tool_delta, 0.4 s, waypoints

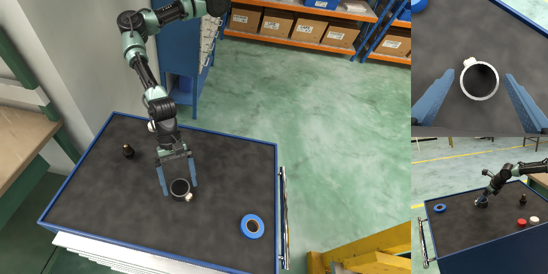R -40 605 281, 21 82 -54, -93 0 -36, 80. Camera 651, 5 78 62, 100 -6 0

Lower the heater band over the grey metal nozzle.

R495499508500500500500
